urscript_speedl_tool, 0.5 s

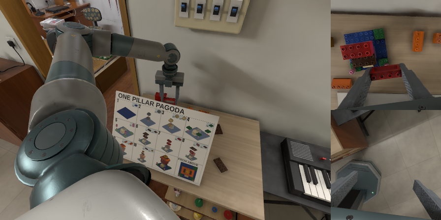R 478 370 -85, 0 100 0, 61 0 -79, 128. L 20 557 623, 0 100 0, 98 0 -18, 63. Base. Head 52 45. Camera 1474, 0 71 71, 100 0 0

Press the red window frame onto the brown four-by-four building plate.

speedl(in_tool([0.000, -0.001, 0.000, 0.00, 0.00, 0.00]), a=5) # right
rq_move(0) # right
speedl(in_tool([0.018, -0.076, 0.037, -0.01, 0.00, -0.02]), a=5) # left
rq_move(150) # left
set_base([0.000, 0.000, 0.000])
set_head([0.00, 0.00])
